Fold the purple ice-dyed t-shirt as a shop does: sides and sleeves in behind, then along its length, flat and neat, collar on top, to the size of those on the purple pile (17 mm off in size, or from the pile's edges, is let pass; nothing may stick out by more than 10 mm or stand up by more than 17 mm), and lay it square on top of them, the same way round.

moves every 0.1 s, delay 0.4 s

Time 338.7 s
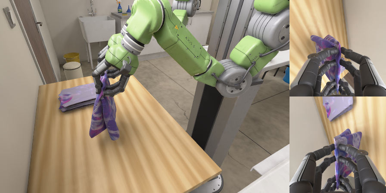C534 R469565385443582492581558512003t518489645i518508644m482508643r482490645e539547451 L473566356443582492419442488002t519512645i518494643m482492644r482510644e572559364

R496499500500500496500 L496499500500499496500
R493499499500500495500 L494499500501500495500
R492500499501500494500 L493500499501500494500
R492500499501499493500 L492500499501499493500
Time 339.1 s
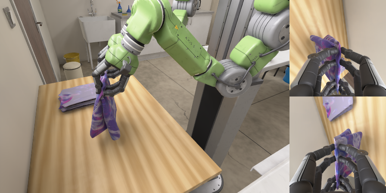C534 R469565385443582492581557512003t518489645i518508644m482508643r482490645e539547451 L473566356443582492419443488002t519512645i518494643m482492644r482510644e572559364

R491499499501499493500 L492499499501499493500
R490499499501499492500 L491499499501499492500
R490499499501499491500 L491499499501499491500
R490499499501499491500 L490499499501499491500
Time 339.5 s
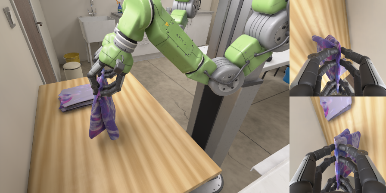C534 R466566384450586493585550513003t518489645i518508644m482508643r482490645e536546447 L471566355450586493415450487002t519512645i518494643m482492644r482510644e566557364

R489499498501499490500 L489499499501500490500
R488500498502500490500 L489500498502500489500
R488500498502499489500 L489500498502499489500
R488501498502499489500 L489501498502499489500
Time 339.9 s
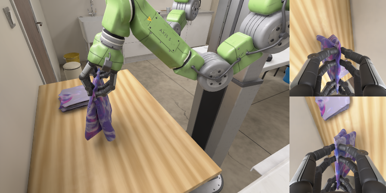C534 R462566384461592493591539515003t518489645i518508644m482508643r482490644e531542442 L467566354461592493409461485002t519511645i518494643m482492644r482510644e556553363

R488501499501499488500 L489500499502499489500
R488500499501499488500 L489500499502499489500
R489500499502499489500 L490500499502499489500
R489501499502499489500m500468480 L490501499502499488500
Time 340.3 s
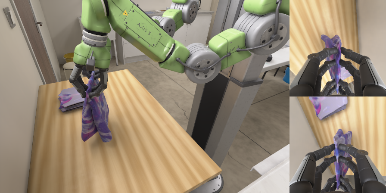C534 R457566383476597496595524517003t518489645i518508644m482509644r482491644e523537437 L462567353476597496404476483002t519511645i518494643m482492644r482509644e545545362

R489501499502499489500 L490500498501499489500
R490500498502499489500 L491501498501499489500i500530481
R491501499502499489500 L492501499502499490500
R491501499501499490500 L493501500502499490500
